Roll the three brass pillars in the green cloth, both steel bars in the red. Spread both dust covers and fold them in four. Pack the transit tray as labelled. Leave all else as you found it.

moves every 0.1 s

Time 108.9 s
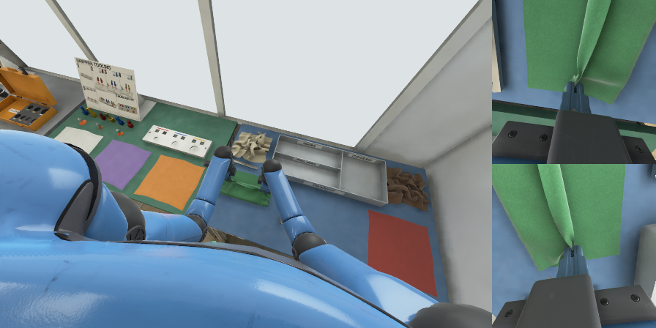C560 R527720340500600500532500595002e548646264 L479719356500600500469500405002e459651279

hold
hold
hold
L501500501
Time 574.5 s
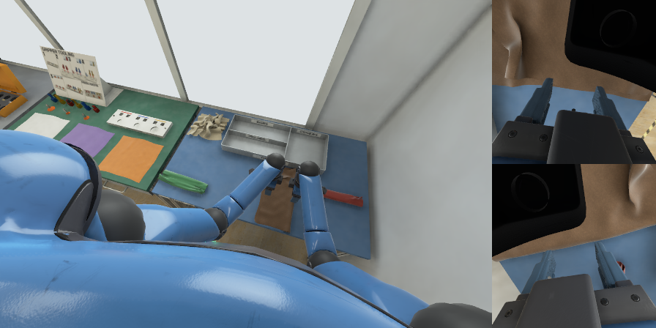C560 R560711332500600499529501596062e558650253 L531711341501600500471500404063e476648283

hold
R499502500 L499502500
R498505500 L498505500
R496509500 L498509500
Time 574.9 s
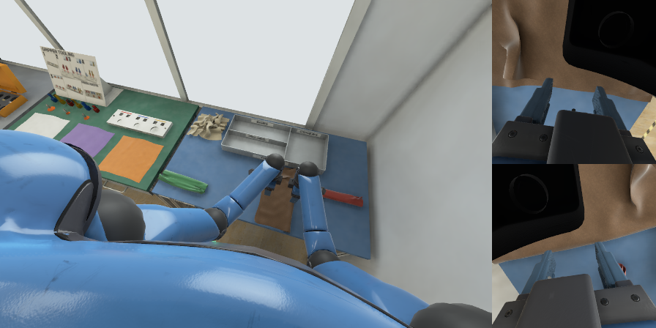C560 R560713332500600499529501596062e558650253 L530713341500600500471500404063e475648283

R495512501 L497512500
R494514501 L497514500
R495513501 L497514500
R497512501 L498512500
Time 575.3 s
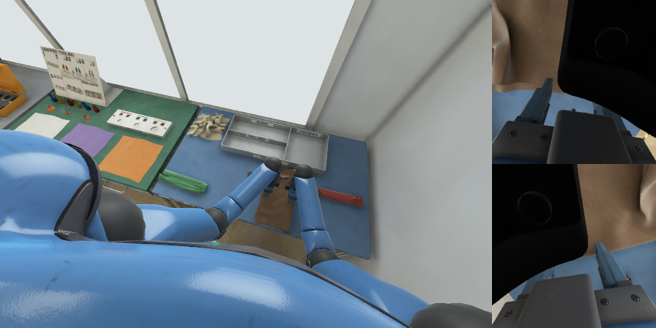C560 R557719333500600499529501596062e557650254 L529719341500600500471500404063e475648283

R499511501 L499510500
R499509500 L500510500
R500508499 L500508500
R500506499 L500506500
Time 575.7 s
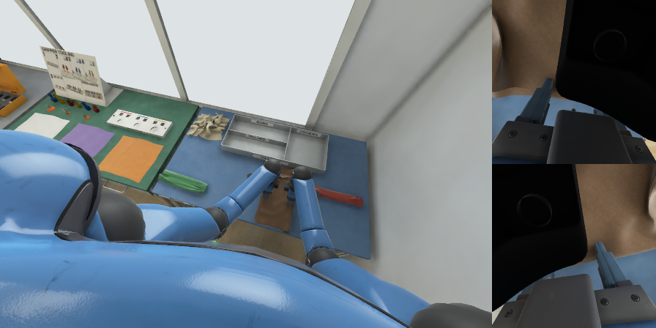C560 R557723333500600499529501596062e557650255 L529723341500600500471500404063e476648284

R500504500 L500504500
hold
hold
L500500500500500500497
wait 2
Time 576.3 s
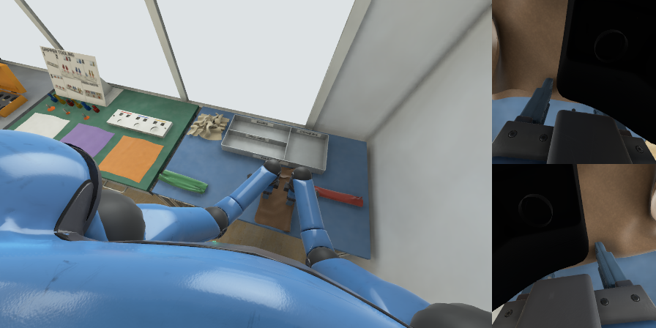C560 R557724333500600499529500596062e557650255 L529724341500600500471500404063e476648284

L500499500500500500509
hold
L500500499
hold
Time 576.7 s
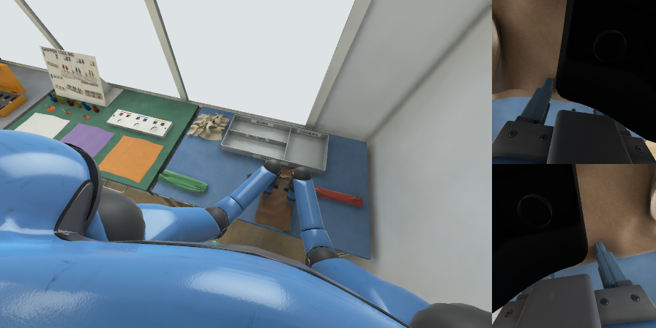C560 R557724333500600499529500596062e557650255 L529724341500600500471500404062e476648284

hold
hold
R500501500 L500500500
R500502500 L500501500
R500503500 L500502500
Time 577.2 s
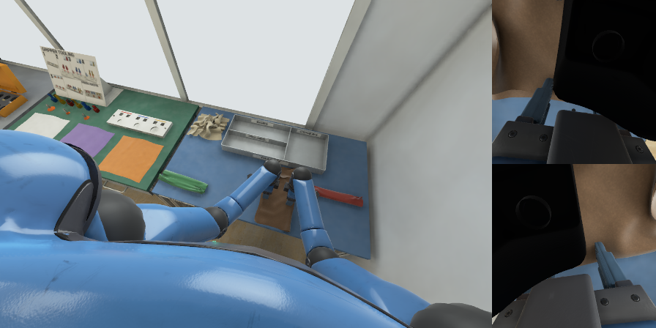C559 R557724333500600500529500596062e557650255 L529724341500600500471500404062e476648284

R500504499
L500502500
R500504500
L500503500
R500504499500500500500
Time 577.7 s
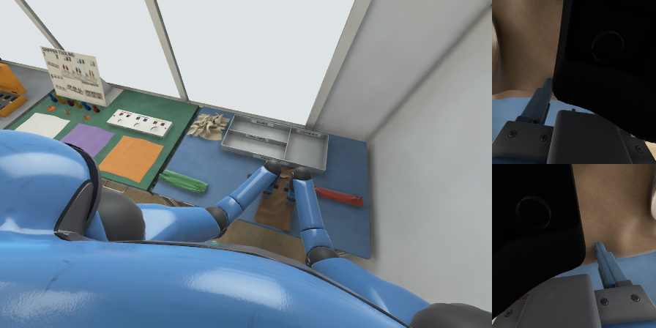C559 R557724334500600500529500596062e557650256 L529724342500600500471500404062e476648285

R500504499500500500493 L500503500500500500494
hold
hold
R500504500500500500504
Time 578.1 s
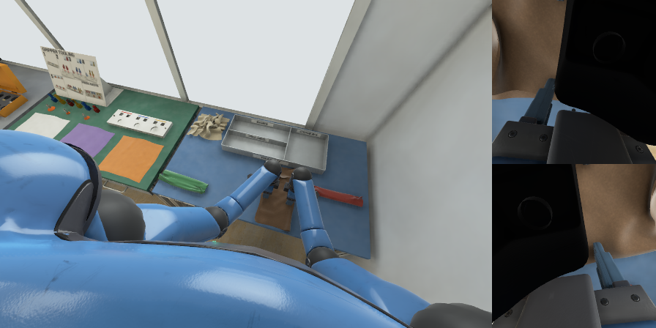C559 R557724333500600500529500596056e557650255 L529724342500600500471500404056e476648285

hold
hold
R500505500500500500494 L500504501500500500494
R500504500
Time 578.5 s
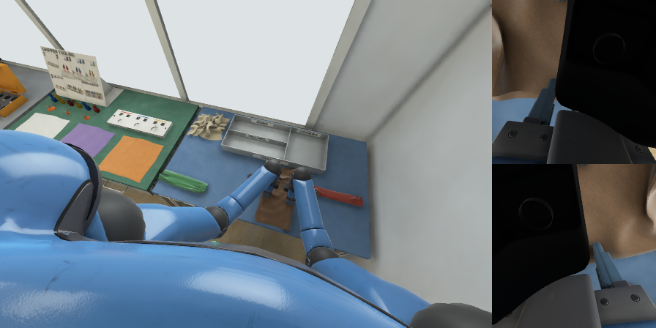C559 R557724334500600500529500596056e558650256 L529724342500600500471500404050e476648285

L500503500
hold
hold
hold
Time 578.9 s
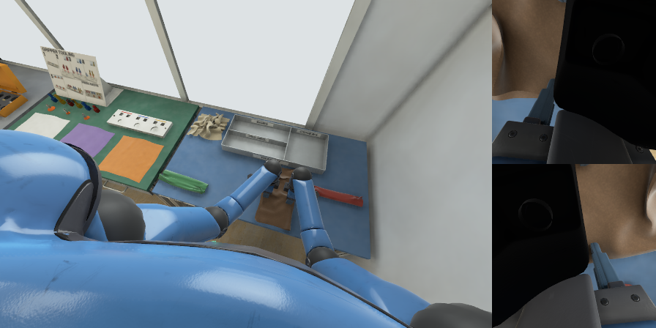C559 R557724334500600500529500596050e558650255 L529724342500600500471500404050e476648285

R500504499500500500493 L500503500499500500493
hold
hold
L499504500500500499504
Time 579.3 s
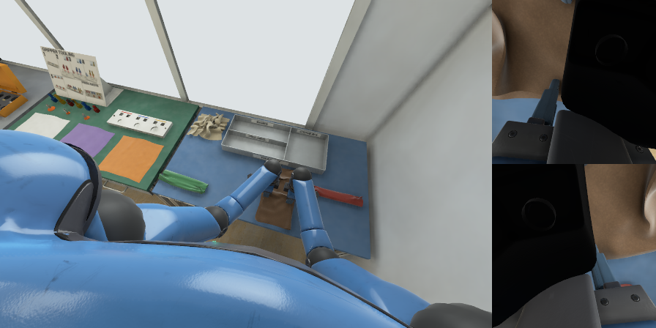C559 R557724333500600500529500596044e557650255 L529724342500600500471500404044e477647285

hold
hold
R501504500500500500494 L499504500500500501494
hold
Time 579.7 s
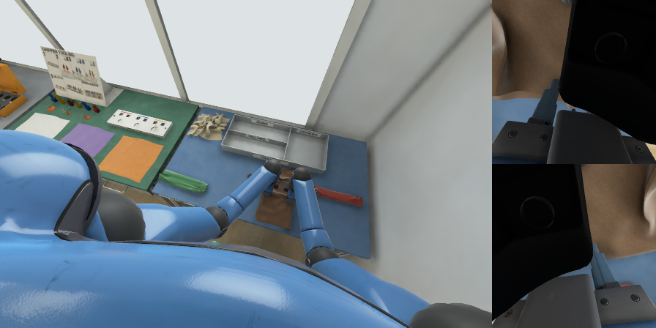C559 R557724333500600500529500596044e558650255 L529724342500600500471500404044e476648285

L500503500
hold
hold
L499504500
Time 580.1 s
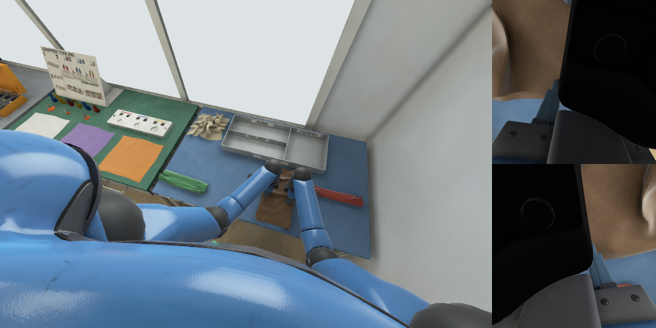C559 R557724333500600500529500596039e558650255 L529724342500600500471500404038e477647285

R500504500500500500493 L499504500500500500494
hold
hold
hold
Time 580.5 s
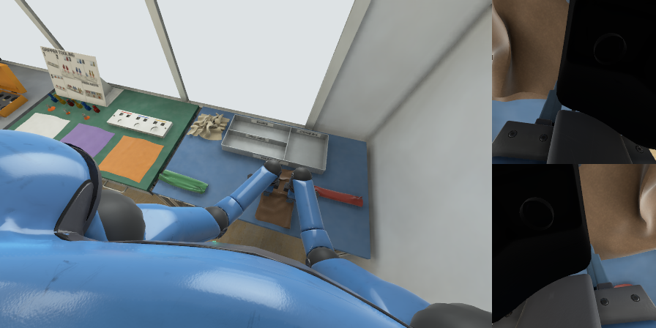C559 R557724334500600500529500596033e557650255 L529724342500600500471500404032e476648285

R500504500500500500493 L500503500499500500494
hold
L499503501500500500497
hold
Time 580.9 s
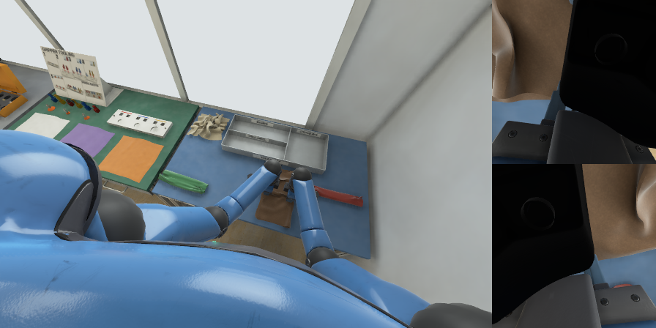C559 R557724333500600500529500596027e557650255 L529724342500600500471500404024e476647285

R501504500499500500493 L500503500500500500496
L500504500
R500504500500500500500
hold
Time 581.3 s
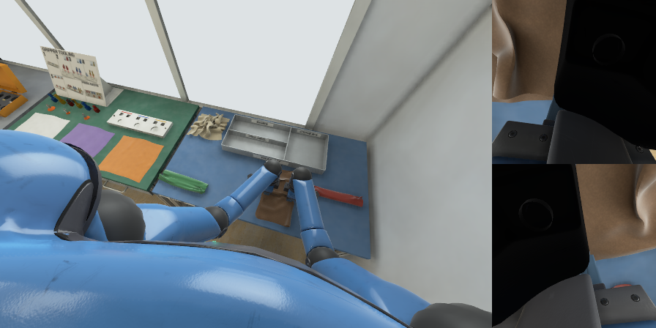C559 R557724334500600500529500596021e558650256 L529724342500600500471500404021e477647285

R500504499500500500493 L499504500499500500493
hold
L499503500
L499503500500500500500
R501504500500500500492 L499504500500500500492
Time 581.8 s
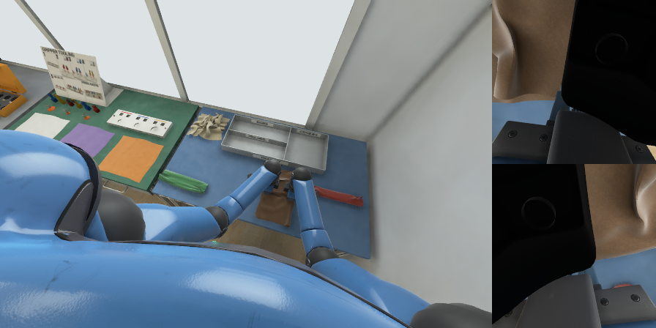C559 R557724333500600500529500596015e557650255 L529724342500600500471500404015e476647285

R501504500500500500492 L499503500500500500492
L499503500500500500493
L500504500500500500493
L500504500499500500493
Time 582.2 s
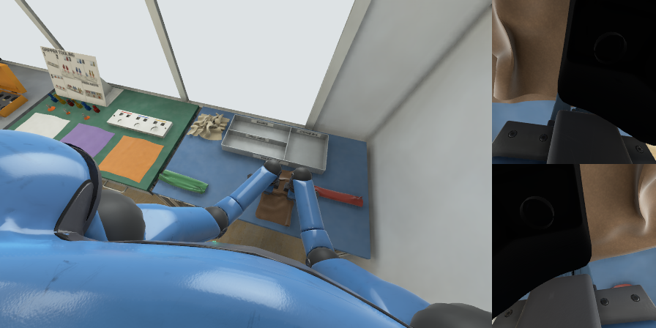C559 R557724334500600500529500596007e558650255 L529724342501600500471500404013e476648285

hold
L499504500
L499504500500500500500
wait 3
L499503500
hold
hold
L500504500
hold
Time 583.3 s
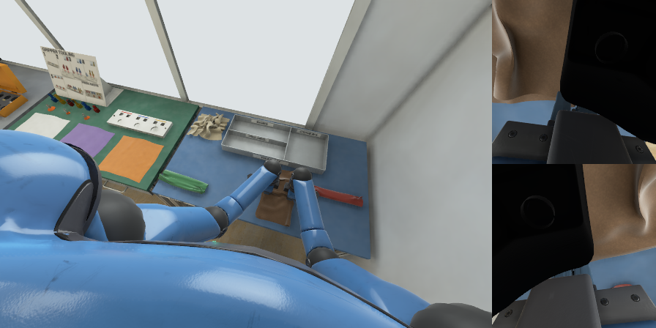C559 R557724334500600500529500596007e558650255 L529724342501600500471500404013e476648285

hold
L499503500
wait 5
L500504500
hold
L499503500
hold
hold
L499504500
hold
hold
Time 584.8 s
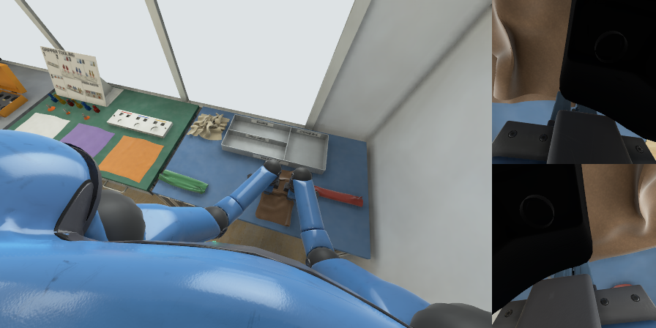C559 R557724334500600500529500596007e558650255 L529724342501600500471500404013e476648285

L499503500
hold
hold
L500504500
hold
L499503500
hold
hold
hold
L499504500
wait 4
L499503500
hold
hold
L500504500
hold
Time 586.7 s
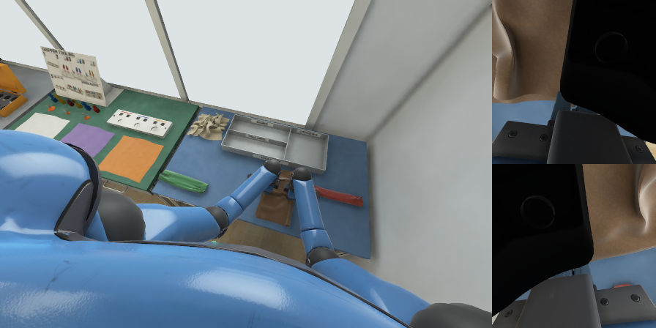C559 R557724334500600500529500596007e558650255 L529724342501600500471500404013e476648285

hold
L499503500
hold
L499504500
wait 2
R500503500 L499503500
R500501500 L499501500
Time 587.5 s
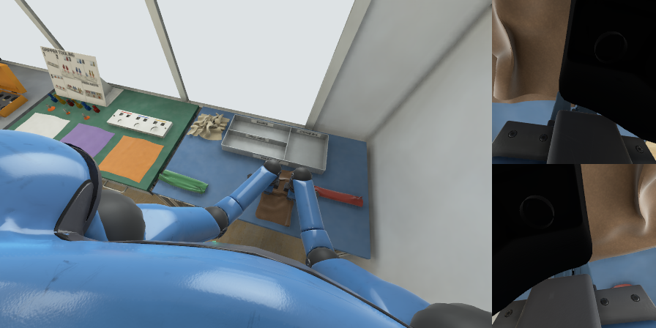C559 R557724333500600500529500596007e557650255 L529724342501600500471500404013e476648285

R501498500 L499498500
R500495499 L500495500
R500491499500500500495 L500491500
R500488500 L500488499501500500500
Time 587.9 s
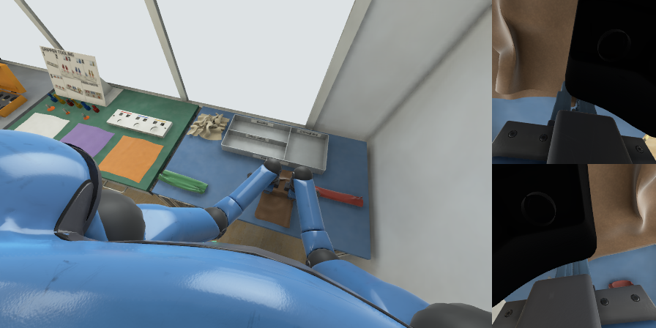C560 R557721333500600500529500596005e557650254 L529721341501600500471500404013e476648283

R500486500501500499500 L499486499
R500485500502500499500 L500485500502500500500
R500485500 L500485501502500499500
R500485500501500500500 L500485500502500499500
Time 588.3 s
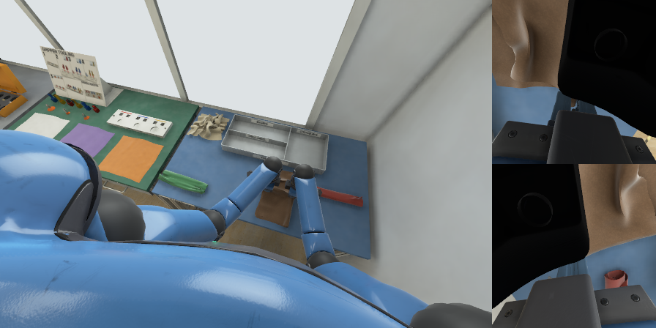C559 R557715333501600502529497596002e557651252 L529715341502600503471503404013e474649282

R500485500502500499500 L500485500
R500486500 L500486500501500500500
R500490500501500500500 L500489500501500500500
R500494500501500500500 L500494500501500500500
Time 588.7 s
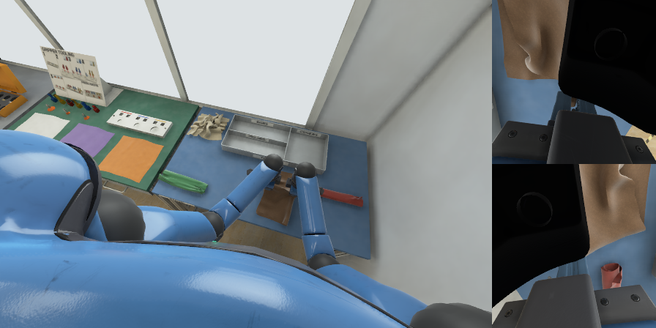C559 R557710333501600505529495596002e557651251 L529709341502600504471505404013e473649281

R500497500 L500497500
hold
hold
hold
R500502500 L500502500
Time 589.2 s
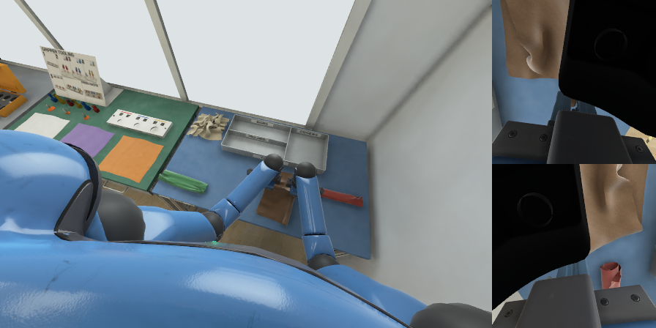C560 R557709333502600505529495596002e557651250 L529709341502600504471505404013e473649280

R500505500 L500505500
R500508500 L500508500
R500511500 L500511500
R500513500 L500513500
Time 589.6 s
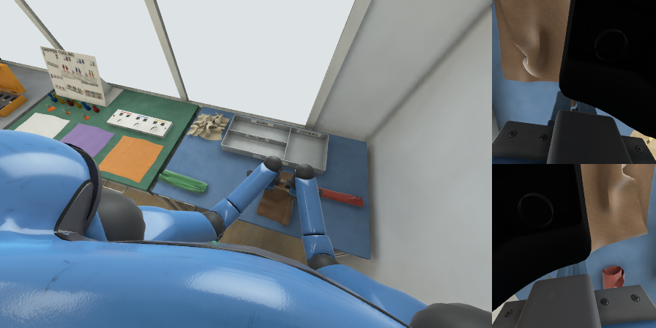C560 R557713333502600505529495596002e557651250 L529713341502600504471505404013e473649281

R500513501 L500512499500500500506
R500510501 L500510499
R500507500 L500507500500500500510
R500505500 L500505500500500500507
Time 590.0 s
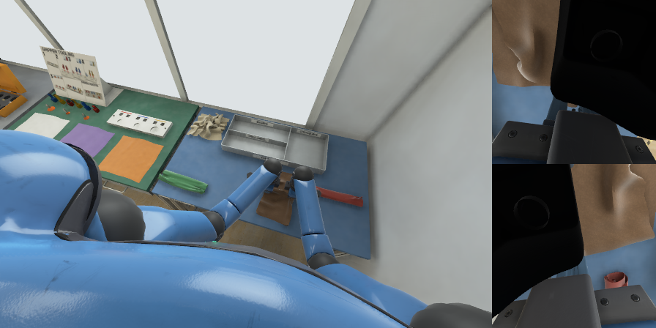C560 R557718333502600505529495596002e557651251 L529717341502600504471504404023e473649281

R500505500 L500503499501500499510
R500504500 L500503499
R500504499 L499504499500500500521
R500504500 L500503500
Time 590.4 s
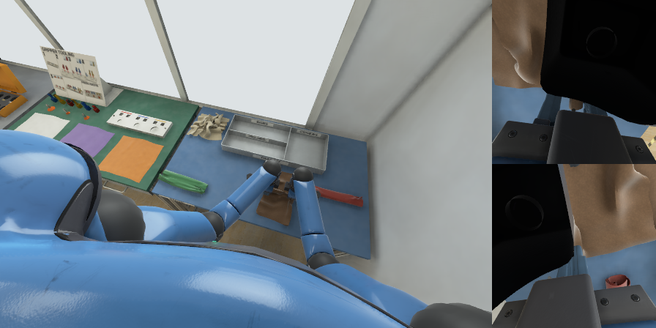C559 R557720333502600505529495596002e557651251 L529719341502600505471505404041e473649280

R500505500 L500503500500500500519
R500504500 L500504499
R500504500 L499504499
R500504499 L500504500
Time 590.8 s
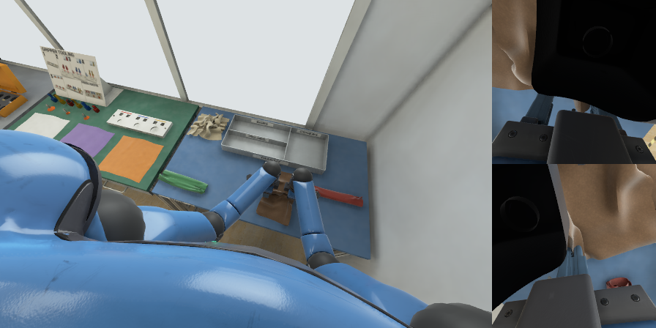C560 R557721334502600505529495596002e557651252 L529721341502600505471505404054e473649280

R500505499 L500505500
R500506499 L500506500
R500506499 L500507500
R501506498 L501505500
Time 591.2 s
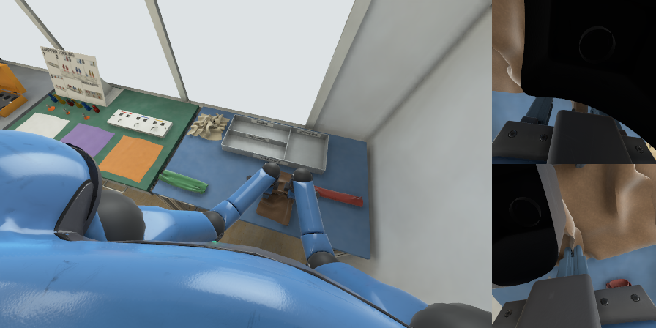C559 R557722334501600505529495595002e557651252 L529723341502600505471505404054e474649281

L500503500
R500502499 L500501500
hold
hold
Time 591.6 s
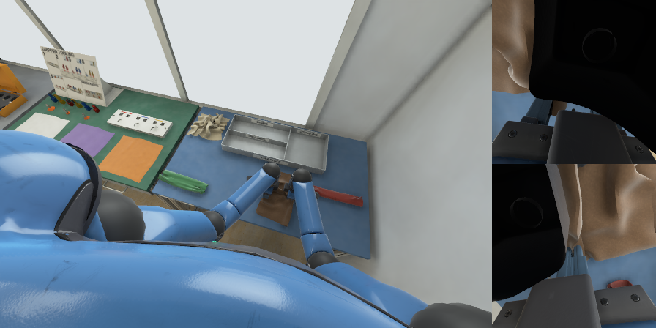C559 R557723334502600505529495596002e557651252 L529724341502600505471505404054e474649281

hold
hold
L500501500
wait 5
L500501500500500500503
hold
L500501500500500500510
hold
hold
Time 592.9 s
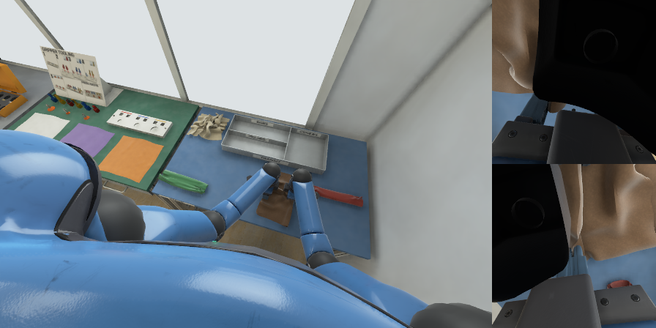C559 R557723334502600505529495595002e557651252 L529724341502600505471505404064e474649281

hold
L499501500500500500506
hold
L500501499500500500507
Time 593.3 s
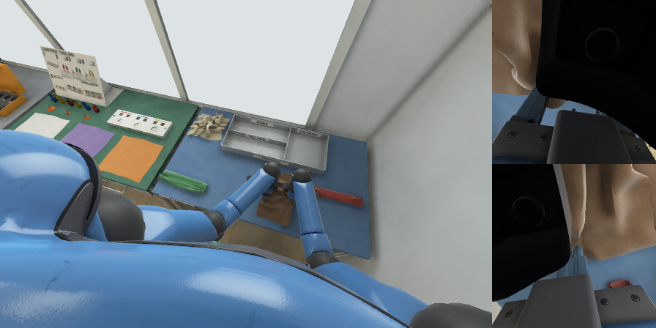C559 R557723334502600505529495596002e557651252 L529724341502600504471505404070e474649281

hold
L500501500500500500507
hold
L499502500501500500506
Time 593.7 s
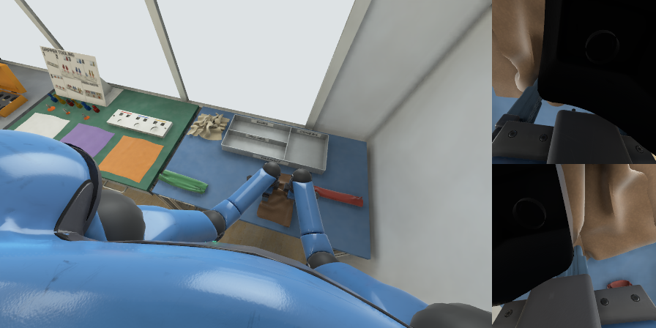C559 R557723334502600505529495596002e557651252 L529724341502600504471505404084e474649282

hold
L499501499500500500505
hold
hold
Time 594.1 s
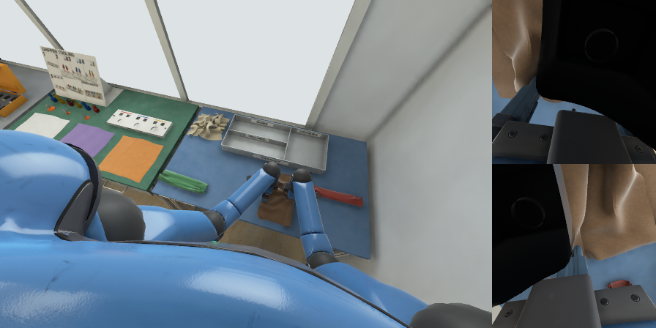C559 R557723334502600505529495596002e557651252 L529723341502600504471505404094e474649281

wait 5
L500499500
L499497500
L499495499
L500492500
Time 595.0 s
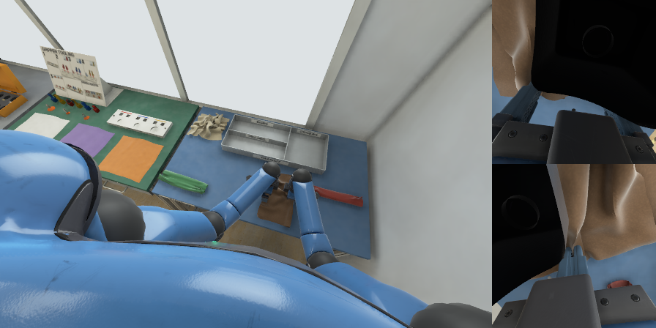C560 R557723334502600505529495596002e557651252 L529722341502600504471505404094e473649281

L501492500
L500495500
L500498500
hold
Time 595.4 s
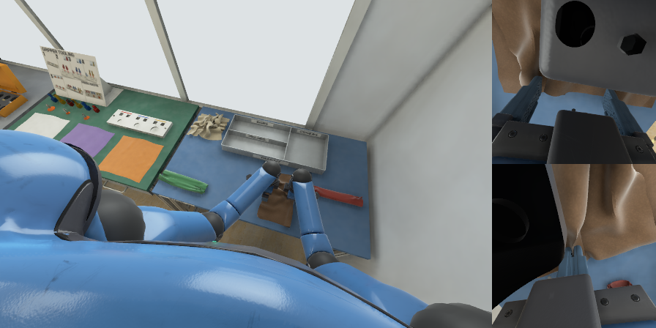C559 R557723334502600505529495596002e557651252 L529720341502600505471505404094e473649280

hold
hold
hold
L501499501
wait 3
R500502499
hold
hold
R500502499
R501503499
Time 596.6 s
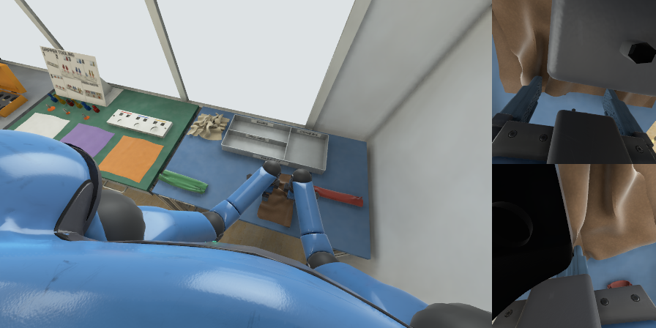C559 R557723334502600505529495596002e557651252 L529720341502600505471505404094e473649281

hold
R500503500500500500510
R500503500500500500505
R500503499500500500512
R501502499
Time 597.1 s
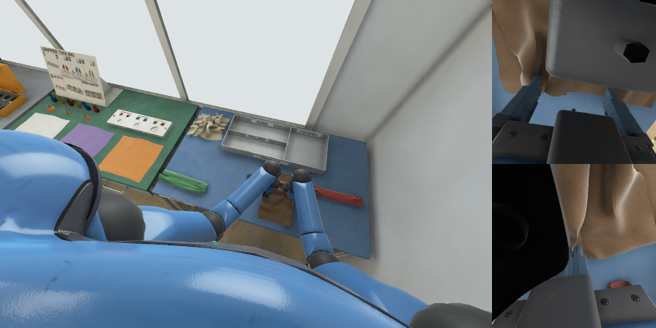C559 R557723334502600505529494595006e557651252 L529720341502600505471505404094e473649281

hold
hold
L500500500
hold
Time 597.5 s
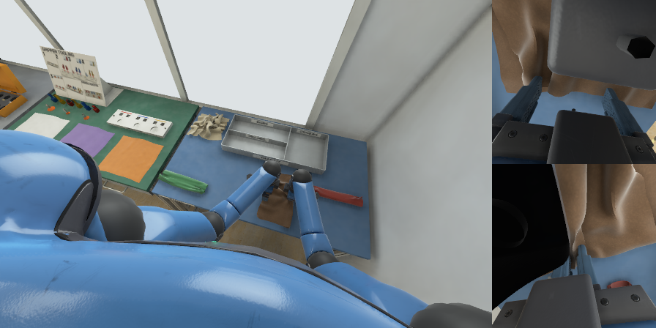C560 R557724334502600505529494595014e557651252 L529720341502600505471505404094e473649281

R499501499500500500508
hold
R500502499
hold
R500502499499500500509
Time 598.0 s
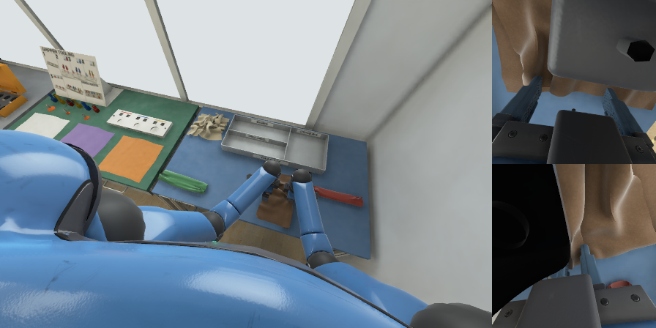C559 R557724334502600505529494595021e557651252 L529720341502600505471505404094e473649281

hold
R500501499
hold
R500502499500500500509
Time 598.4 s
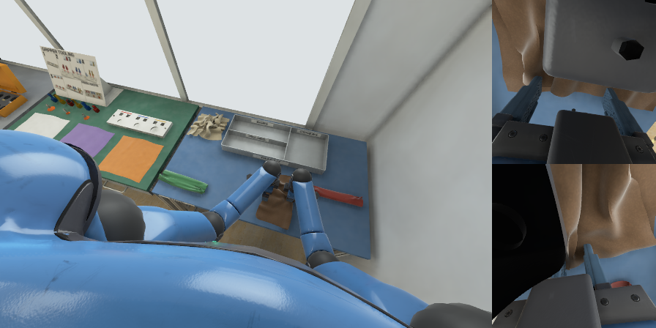C560 R557723334502600505529495596030e557650252 L529720341502600505471505404094e473649280

hold
hold
hold
R500502499500500500509
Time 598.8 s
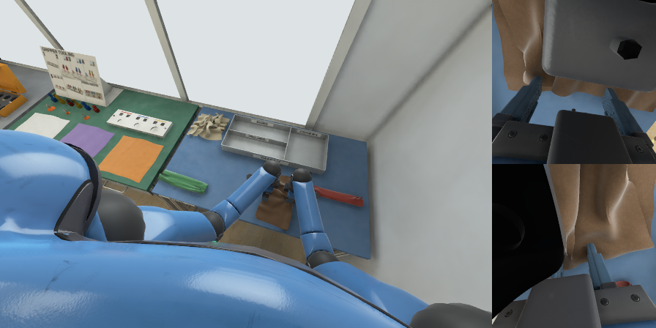C559 R557723334502600505529495595045e557650253 L529720341502600505471505404094e473649281

hold
hold
hold
R500501499500500500509
hold
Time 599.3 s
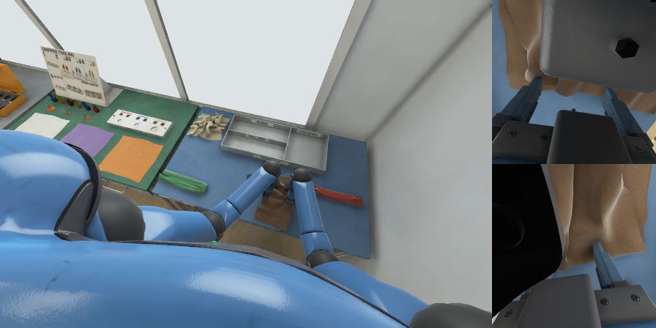C560 R557723334502600504529495595056e557650253 L529720341502600505471505404094e473649281

R500502499
hold
R500502499500500500506
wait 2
R500501499
hold
R500502499
